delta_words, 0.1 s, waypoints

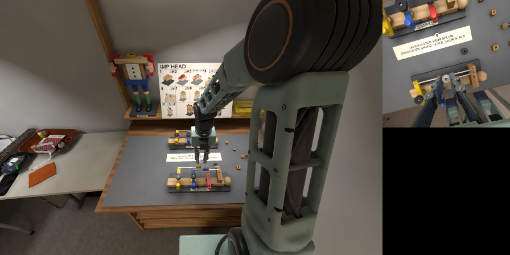R 48 578 402, 0 100 -2, 100 0 3, 21. Base. Camera 1588, 0 68 73, 100 0 0

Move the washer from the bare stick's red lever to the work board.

R left 19 down 31 away 35 tipaway 1 close 20
